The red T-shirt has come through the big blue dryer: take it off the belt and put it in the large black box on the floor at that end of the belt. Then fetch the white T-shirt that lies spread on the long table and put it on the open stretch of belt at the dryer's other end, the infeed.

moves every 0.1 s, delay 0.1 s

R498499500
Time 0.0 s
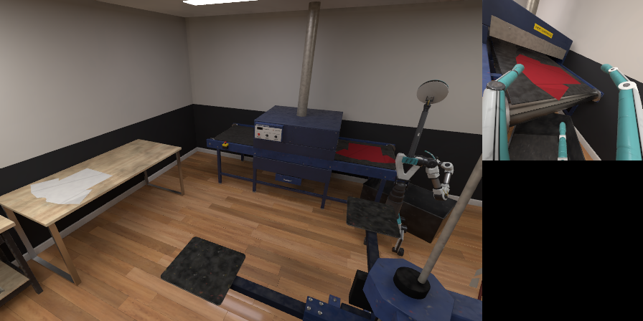C526 R999807887461507592592510538175t500404700i583548700m417548700e999867771

R495500507498500498500
R489501518496499496500
R480502533492499493500
R472505548488498490500
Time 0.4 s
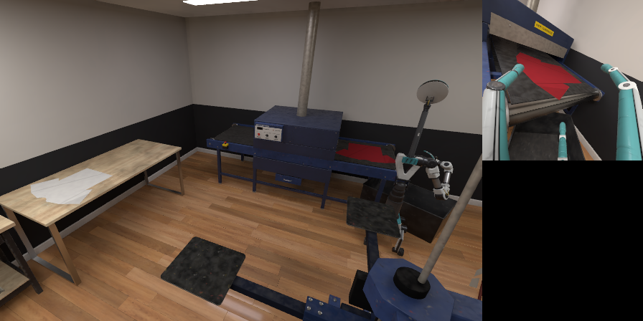C526 R999807890461510592592509538175t500404700i583548700m417548700e999866772

R465506558485498488500
R463507563484498487500e580458553
R463507564484498487500e574456568
R465508562484498487500e558459582
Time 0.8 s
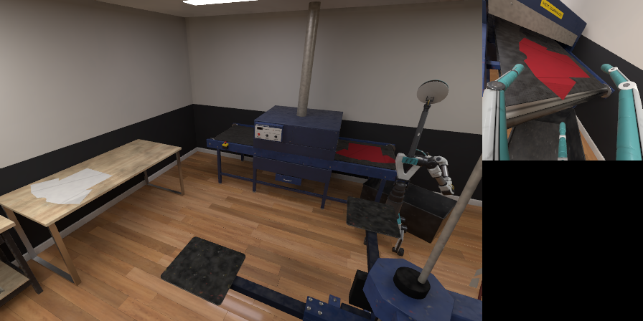C526 R999811908461529587592503540175t500404700i583548700m417548700e999857782

R465508561484498487500e538466596
R464507562484498486500e521470606
R461507565484498486500e507470611
R461507566484498486500e496467609
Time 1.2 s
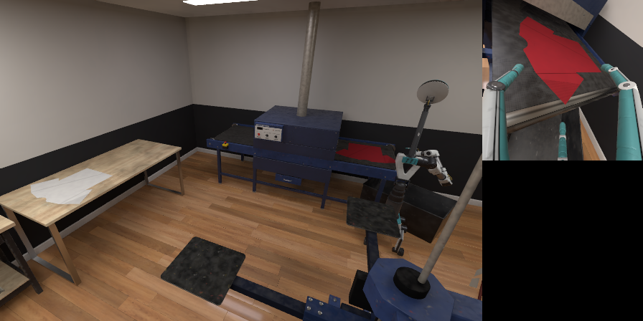C526 R999815927464549580591497542175t500404700i583548700m417548700e999845812

R460507566484498486500e486464604
R460507566484497486500e477462597
R460507566484497486500e470459590
R460508566484497486500e463457583
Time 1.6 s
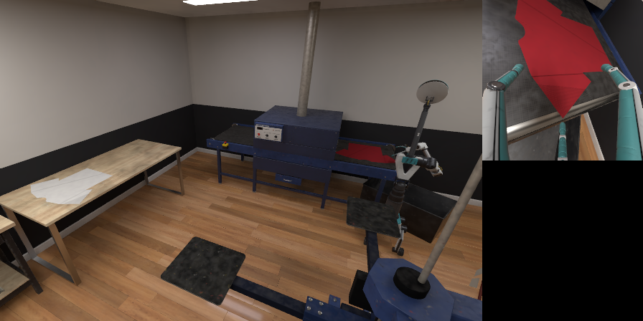C526 R999820948471568568589492546175t500404700i583548700m417548700e999835847

R460508565484498486500e457455577
R460509566484498486500e451453571
R460509566484498486500e445451566
R460510567484498486500e438448561
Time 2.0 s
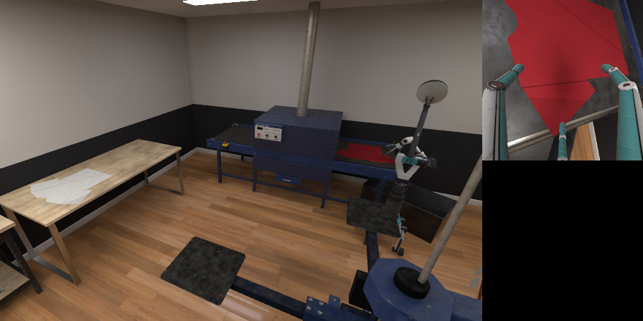C526 R999824969481583553586487550175t500404700i583548700m417548700e999820874

R461511566485498487500e432447554
R463514564487498488500e427448546
R466521560490498490500
R472534553
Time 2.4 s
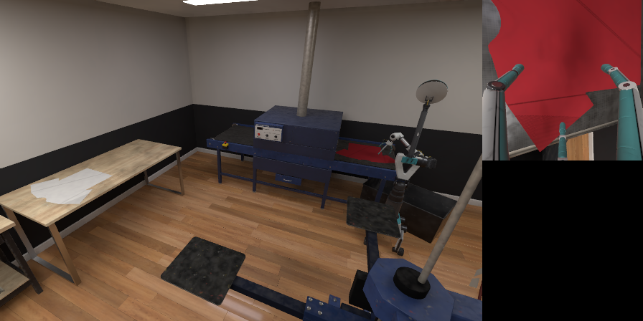C526 R999829989493593537582485555175t500404700i583548700m417548700e999802892

R480543544
R488546532
R494538521
R497525511
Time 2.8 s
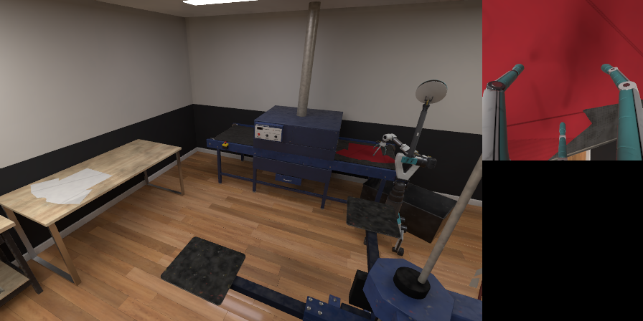C526 R993840999497594533581483556175t500404700i583548700m417548700e999794899

hold
hold
hold
hold
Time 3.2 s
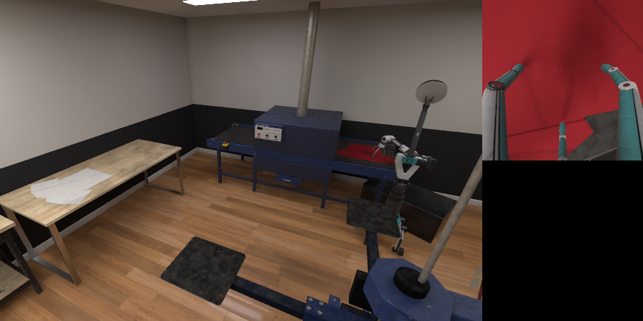C526 R992846999496594534581483556175t500404700i583548700m417548700e999796899

hold
hold
R499498498
hold
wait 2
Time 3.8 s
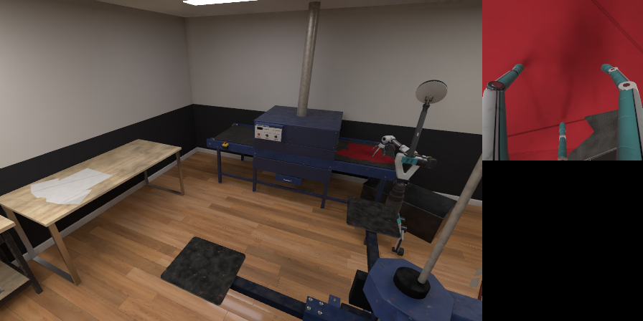C526 R992846999496594534581483556175t500404700i583548700m417548700e999796899

Rt500502500i499499500m501499500
R498500499t500505500i496498500m504498500
R499502499t500505500i496498500m504498500
R498505499t500505500i496498500m504498500
R499506499t500505500i496498500m504498500
R499507499t500504500i496498500m504498500
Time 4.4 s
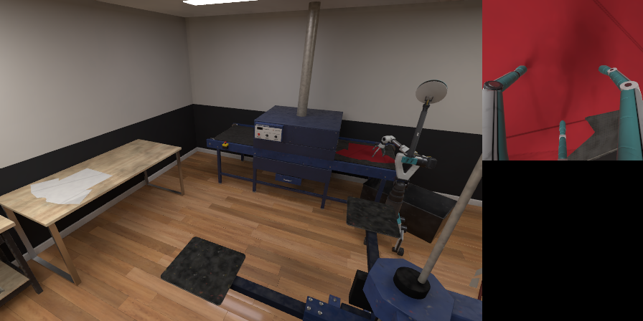C526 R992848999496594534581483556166t500411700i578545700m422545700e999797899

R499507499t500504500i497498500m503498500
R499507499t500504500i497498500m503498500
R499507499t500504500i497498500m503498500
R499506499t500504500i497498500m503498500
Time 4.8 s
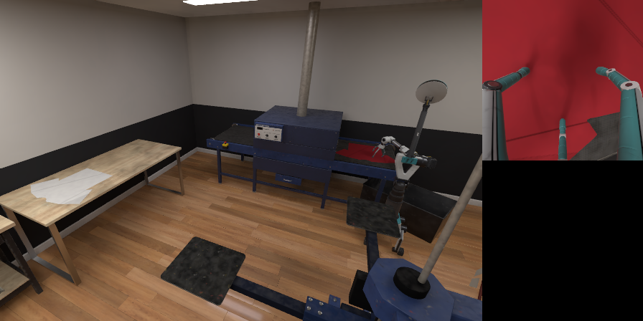C526 R992850999496594534581483556155t500417700i573542700m427542700e999798898

R499508499t500504500i497498500m504497500
R499499500500500500500t500505500i497498499m504497500
R500499500t500506500i497498499m505496500
Rt500506500i496498500m506495501
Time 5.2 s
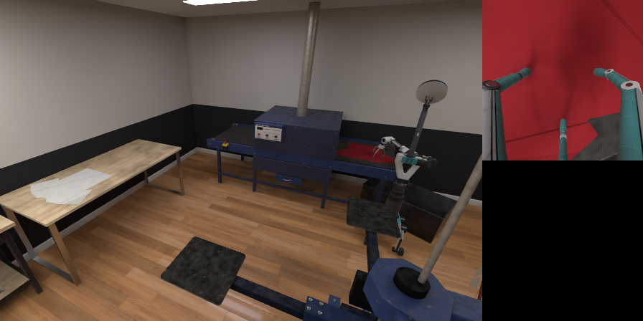C526 R992850999496594534581483556150t500420699i569540700m428543699e999798899

Rt500506500i495497500m506496501
Rt500506500i495497500m506496501
Rt500506500i495497500m505496500
Rt500506500i495497500m504497500
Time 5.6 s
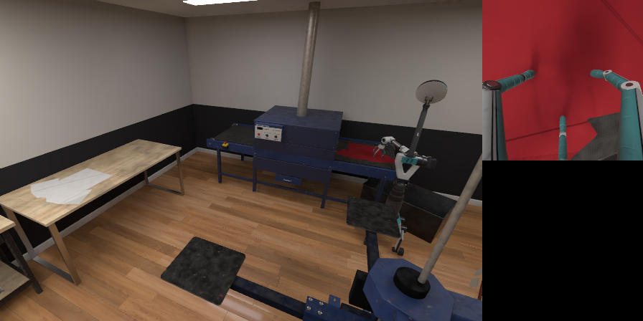C526 R992850999496594534581483556132t500429699i562536699m436538699e999798899

R498501499t500506500i495497500m505497500
R499503499t500506500i495497500m505497500
R499505499t500506500i495497500m505497500
R499505499t500506500i495497500m505497500
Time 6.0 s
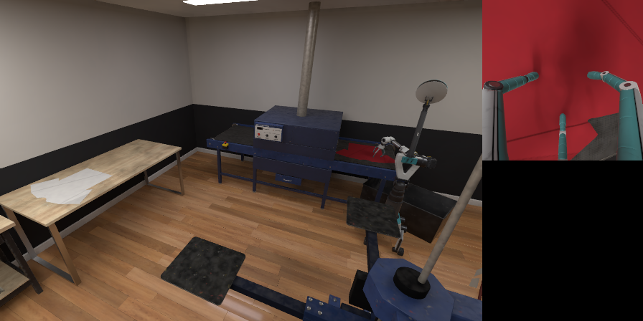C526 R992851999496594534581483556118t500437699i556532699m441535699e999798898

Rt500506500i495497500m505496500
Rt500506501i495497501m506496501
Rt500506500i495497500m506495501
Rt500506500i496498500
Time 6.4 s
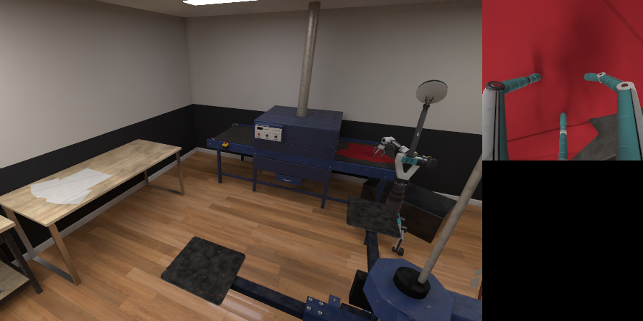C526 R992851999496594534581483556107t500442699i549528700m445534699e999799898

Ri496498500m505495501
Rt500506500i496498500m505495501
Ri496498500
Rt500507501i494497500m506494501
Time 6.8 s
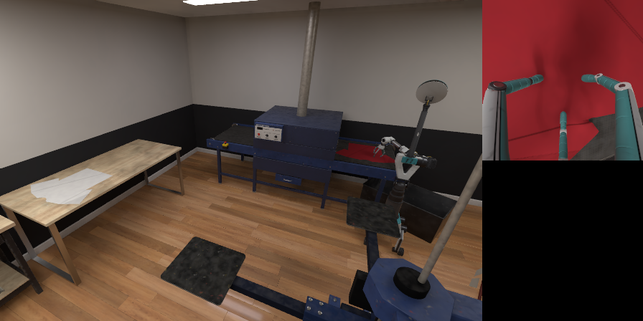C526 R992851999497594534581482556097t500449699i544526699m447533699e999798898

R498504500t500510501i491495500m511492501
R498505500t500512500i490494500
R498506499t500512500i490494500m510492500
R499506499t500512500i490494500m509492500
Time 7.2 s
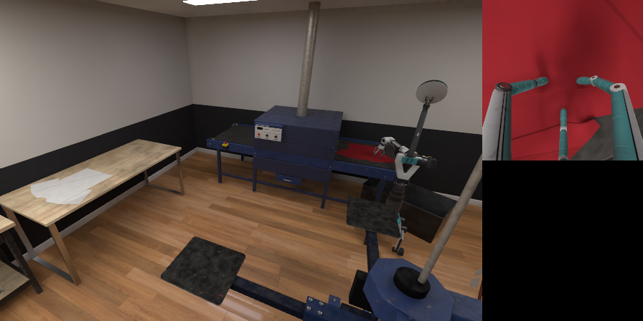C526 R992852999497594534581482556075t500461700i534520700m455529699e999799898

R498506499t500512500i490494500m509491501
R499507500t500513500i489494500m509491501
R499507500t500513500i489494500m509491501
R498508500t500506500i496497500m509491501
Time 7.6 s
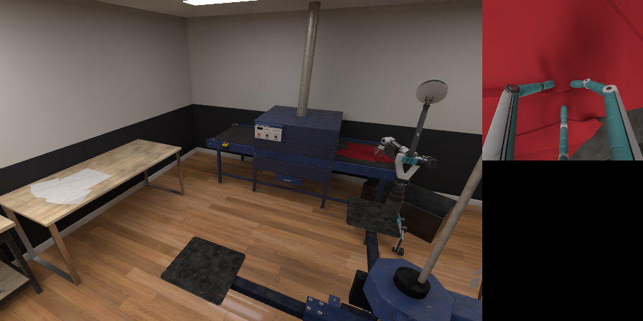C526 R992852999497594534581482556049t500476700i520512700m463525699e999799898

R498509500t500506500i496497500m497497501
R498509500t500512496i487492495m511489498
Rt500524491i472484488m527479493
Rt500532485i462479479m541470485
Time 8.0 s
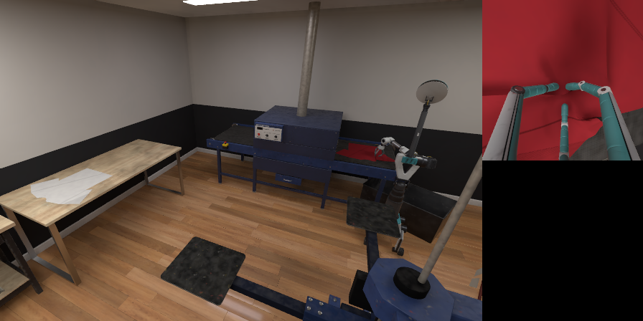C526 R992853999498594534581482556034t500484699i512507698m468524698e999799898

Rt500525489i471483484m532476487
Rt500520493i480483489m516490494
Rt500514496i487487494m509494498
Rt500509498i493490497m504497500
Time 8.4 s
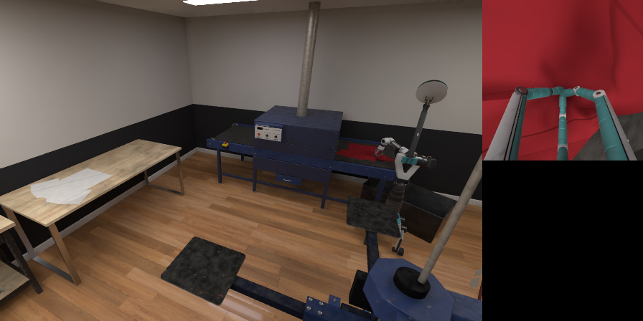C526 R992854999496594534581483556001t500498695i496504693m490507694e999800898

Rt500506499i497492499m499500501
Rt500506500i497492499m499500501
Rt500513496i489487494m507495498
Rt500516494i484485491m512492496
R499498500t500516494i484484491m513492495
R499491500t500516494
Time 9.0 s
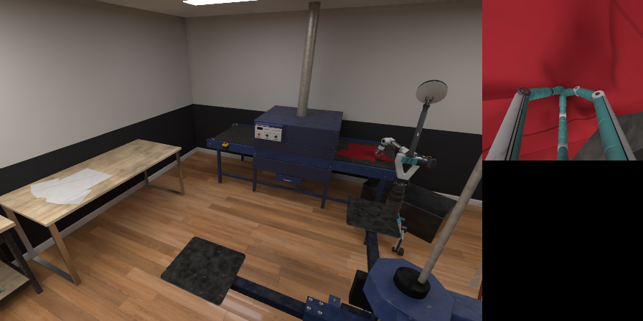C526 R992854999496594534581483556001t500498697i496505695m489507695e999800898

R499478500500501500500t500516494i485484491m513492495
R499464499t500517493i484484491
R499448497501502500500
R500438496501503500500t500496502i508498504m495505504
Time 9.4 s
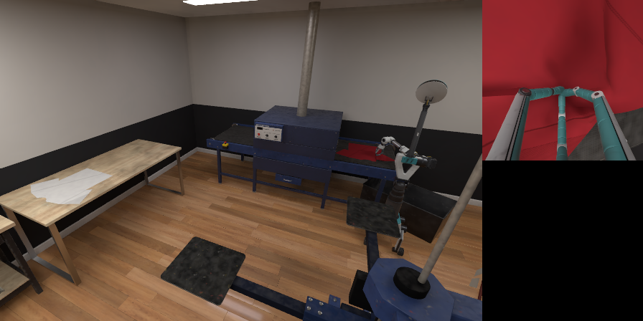C526 R992849999496594534581483556001t500499697i495504696m488505695e999798899

R501449495t500500502i505496503m498503504
R500468496i503495503m499502503
Rt500505500i500495501m503499501
Rt500503499i504497500m504498500
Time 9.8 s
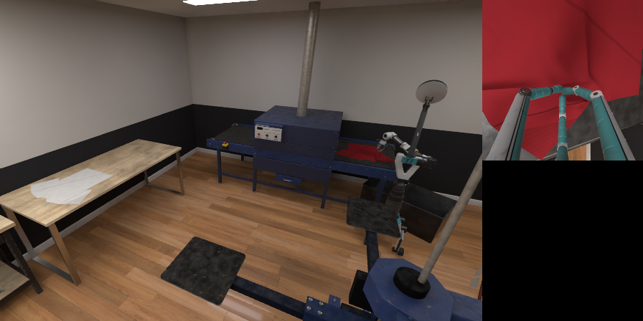C526 R993833999497593535583482553005t500495700i498504699m485508699e999789899

Rm504497500
Rm505497500
Rm505497500
Rm505497499
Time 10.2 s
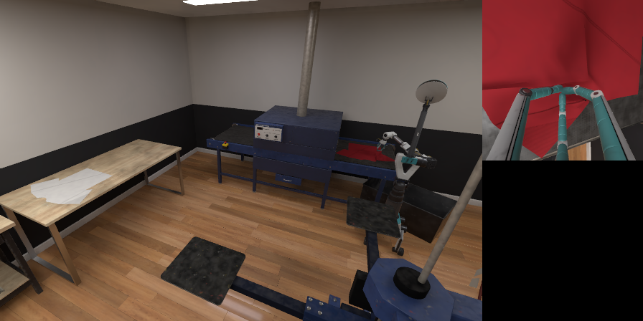C526 R993832999497594535583483553002t500495700i500504699m489506700e999788899

Rm506497499
Rm506497499
Rt500499499i505499500m504498499
Rt500494499i509502500m499501499
Rt500490499i512505500m493504499
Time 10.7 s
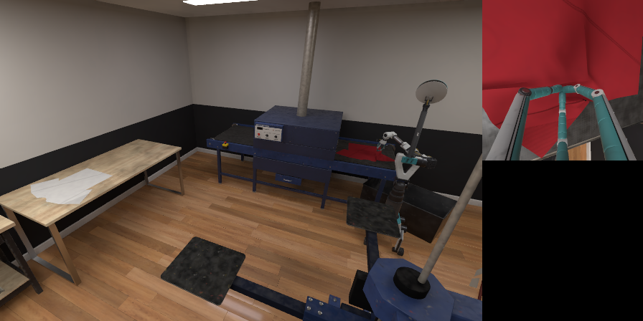C526 R993832999497594535583483553001t500493700i504504699m493504700e999788899

Rt500485500i514507500m488507500
Rt500484500i515508500m486509500
Rt500484500i515508500m485509500
Rt500484500i515509500m485509500
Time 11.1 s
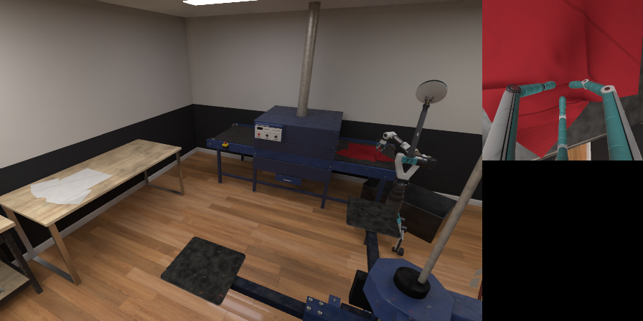C526 R993832999497594535583483553038t500474700i522512699m479512700e999788899

Rt500484500i514509500m485508500
Rt500484500i514509500m485508500
Rt500484500i515508500m485509500
Rt500483500i515508500m485509500
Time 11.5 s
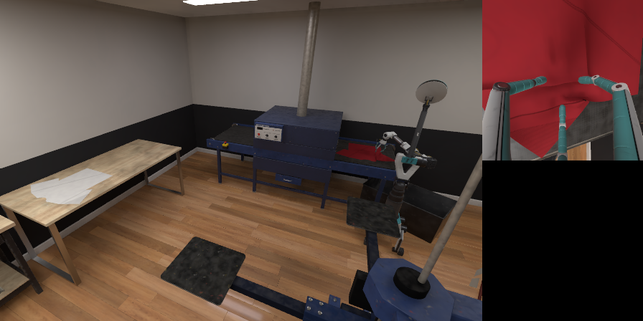C526 R993832999497594535583483553077t500455700i538523699m461522700e999788899

Rt500483500i515508500m486509500
Rt500484500i515509500m486508500
Rt500484500i515509500m486508500
Rt500484500i514508500m485508500
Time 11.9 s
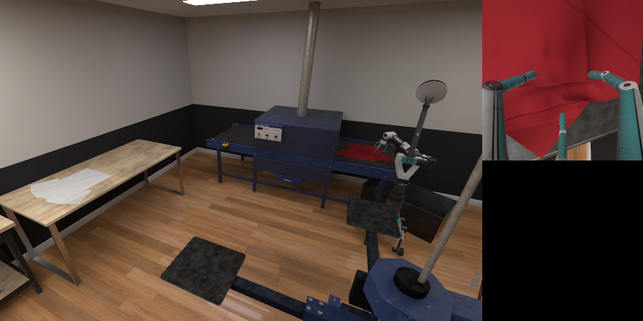C526 R993832999497594535583483553122t500432700i558534700m442534700e999788899

Rt500486500i514508500m485508500
Rt500484500i513507500m486508500
Rt500488500i510506500m490506500
hold
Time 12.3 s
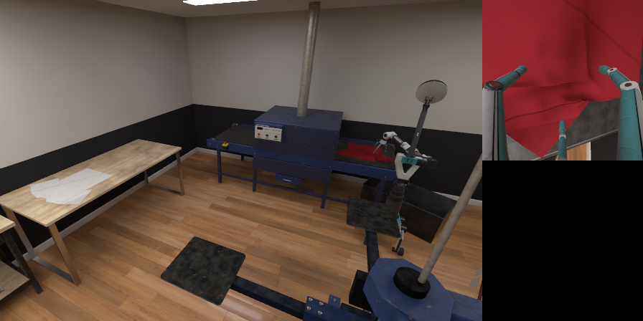C526 R993832999497594535583483553173t500407700i580546700m419546700e999788899

R499500499i502501500m499501500
R499504499
R499509500
R499516500500499500500
R499522501
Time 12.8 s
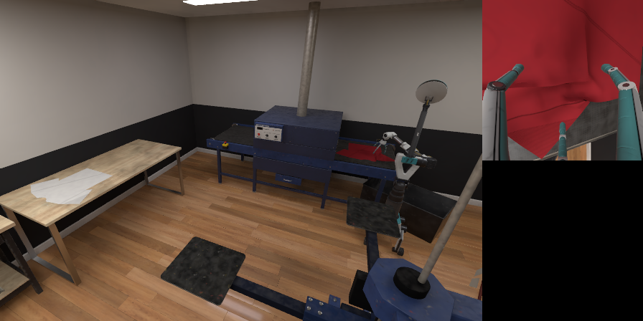C526 R993833999497594535583483553175t500404700i584548700m417548700e999789899

R499527501499498500500
R499529501
R498526501499498499500
R498521500
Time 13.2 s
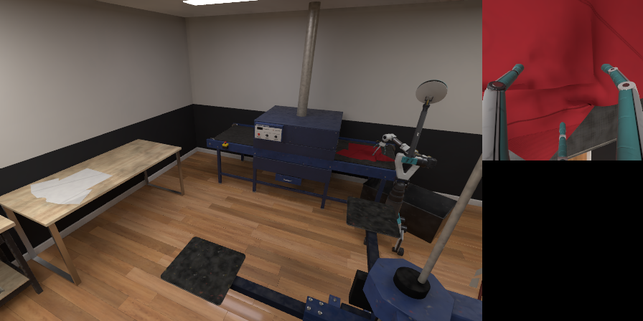C526 R993840999497594535582483554175t500404700i584548700m417548700e999793899

R498513500
hold
hold
hold
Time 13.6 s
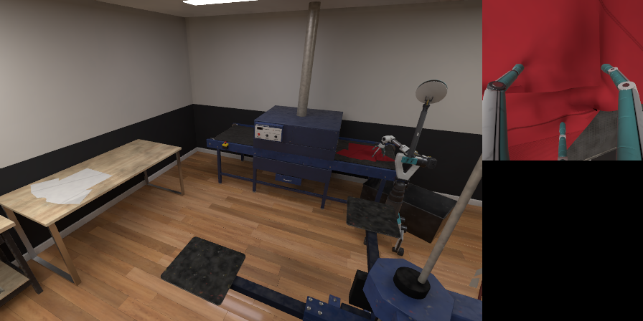C526 R992847999497594534581483556175t500404700i584548700m417548700e999795899

hold
R499500499t500505500i496498500m504498500
R499502499
R499505499t500504500i496498500
R499506499t500504500i497498500m503498500
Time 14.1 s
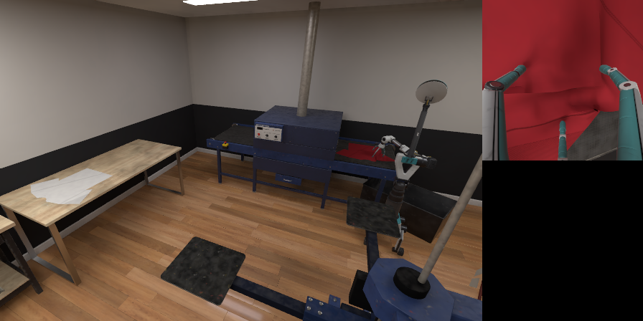C526 R992848999497594534581483556171t500408700i580546700m421546700e999795899

R499507499t500504500i497498500
R499507499t500504499i497498499m503498499
R499507499t500504499i497498499m503498499
R499507499t500505500i496498500m504497500
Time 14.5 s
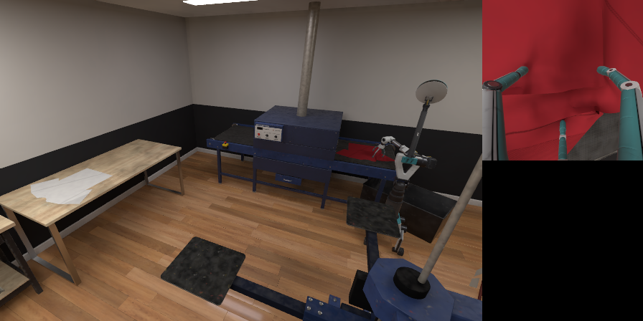C526 R992850999497594534581483556162t500413699i575543700m423545699e999797899

R499499499t500507501i495497500m506496501
Rt500508501i495497500m506495501
Ri496498500m506494501
Rt500506500i495498500m505496501
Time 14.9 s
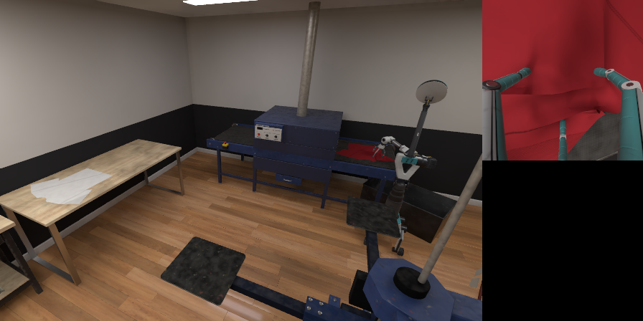C526 R992850999497594534581483556149t500420699i569539699m427543699e999797899

Rt500505500i495497500m506496501
Rt500505500i495497500m505497500
Rt500506500i495497500m504497500
R499501499t500506500i495497500m504497500
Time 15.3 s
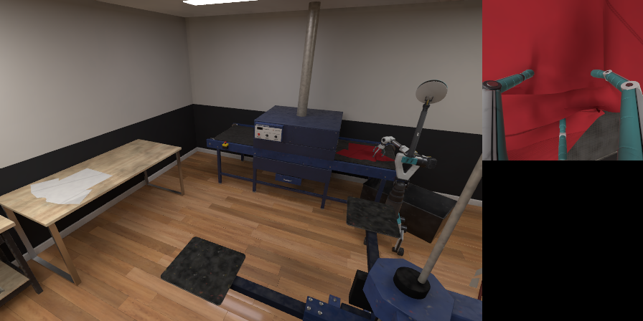C526 R992850999497594534581483556135t500427699i563536699m434539699e999797899

R499503499t500505500i495497500m505497500
R499505499t500506500i495497500m505497500
R499505499t500506500i495497500m505497500
Rt500506500i495497500m506496500
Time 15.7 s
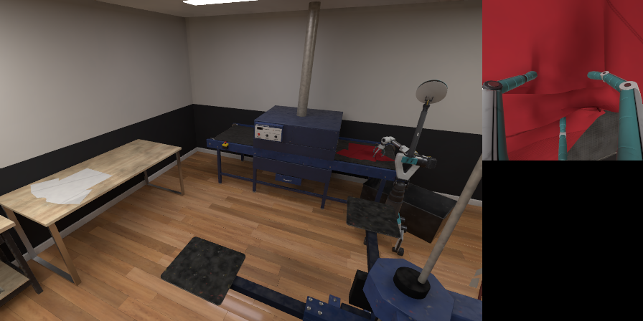C526 R993851999497594534581482556123t500434699i556532699m437537699e999797899

Rt500506500i495497500m506495501
Rt500507500i495497500m506495501
Rt500507501i495497500m506494501
Rt500507501i495497500
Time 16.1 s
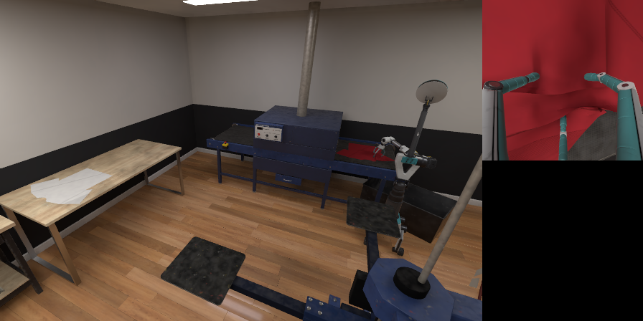C526 R993851999497594534581483556114t500438699i551529699m441536698e999797899

Ri495497500m506495501
Rt500505500i495497500m505495501
Rt500507500i494497500m506494501
R499504501t500511500i491495500m511492501
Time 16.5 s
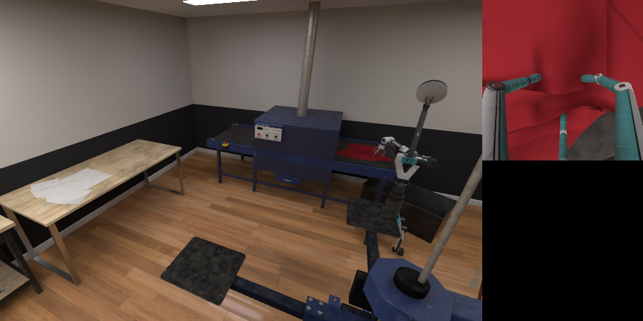C526 R992851999497594534581483556102t500444699i543525699m445534699e999797899

R499505501t500512500i490494500m511492501
R499505500t500512500i490494500m510492500
R499506500t500512500i490494500m510492500
R499506500t500512500i490494500m510492500
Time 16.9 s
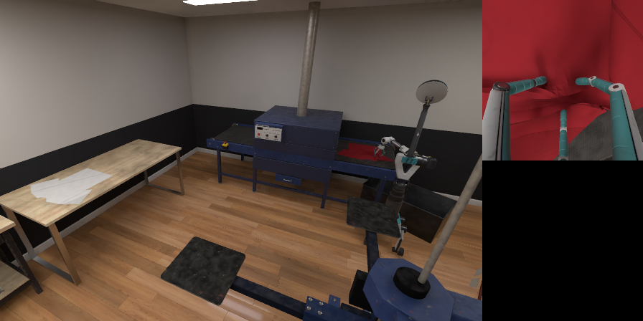C526 R992852999497594534581482556076t500457699i531518699m455529699e999797899

R499507500t500512500i490494500m510492501
R500507500t500512500i490494500m509492501
R500508500t500512500i491495500m509491501
R500508501t500512500i495497500m508491501
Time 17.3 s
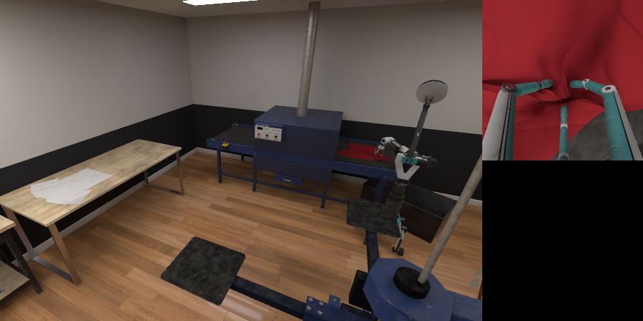C526 R992852999497594534581482556053t500469699i521512700m463525699e999798899

R499509501t500511500i496497500m502494501
Rt500510497i485491495m512489498
R498509501t500521492i469482487m528479493
Rt500530487i458475477m542471485
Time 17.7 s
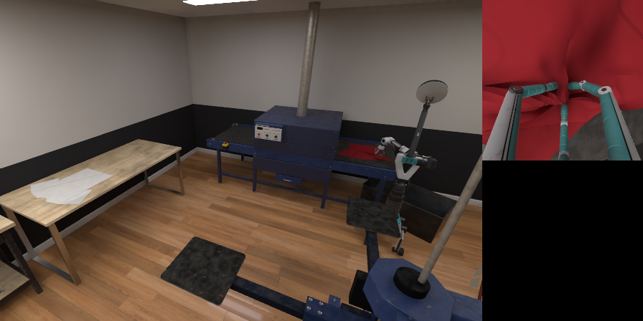C526 R993853999498594534581482555029t500484698i511506698m473521697e999798899

Rt500527489i466480481
Rt500525490i468480482m528481488
Rm526483488
Rt500524491i470481483m525484489
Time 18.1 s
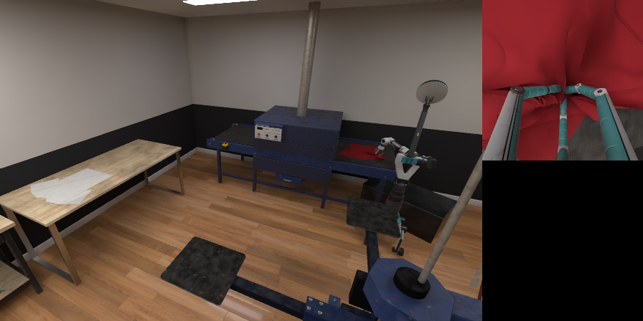C526 R992854999497594534581482556008t500490696i502503695m486510695e999799898

Rt500523491i471481484m524484490
Rt500522492i472482485m523485491
Rt500520493i474483487m521486492
Rt500519494i475484488m519487493
Rt500517494i477485489m517488494
Rt500515495i480487491m514490495
Rt500512497i484489494m510492497
Rt500509498i488491495m507494498
Rt500508498i489491496m505495499
Rt500507498i490492496m504496499
Rt500504499i493494498m501498500
Rt500510497i486490494m508494498
Rt500517494i478485489m516489494
R500502500m517488494
R500496500t500518494i478485489
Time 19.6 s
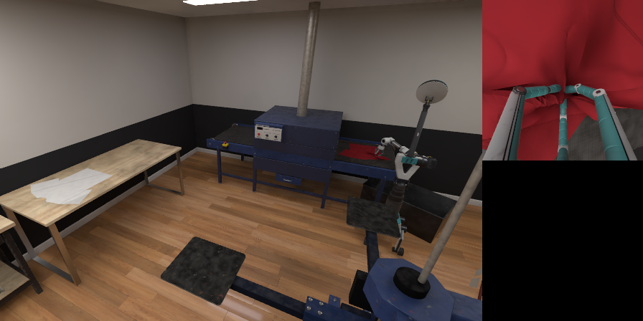C526 R992853999497594534581482556009t500490697i503504698m485511697e999799898

R500485500500501500500m517488494
R499471499i477485488
R499454498501502500500t500518493i477484488m518489493
R500440496501502500500
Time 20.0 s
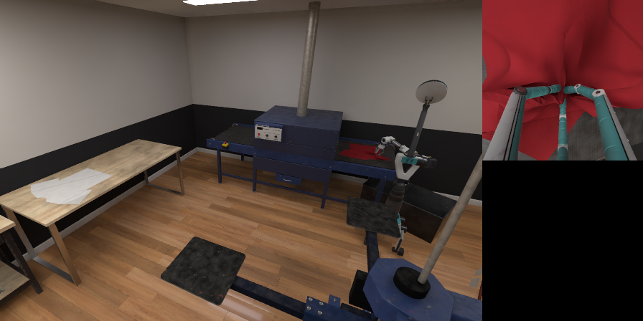C526 R992849999497594534582483555008t500491698i502504698m485509697e999797899

R503431493501503500500m517489493
R506427487501503500500e507468500
R510428480501503500500t500518493
R515431474501503500500
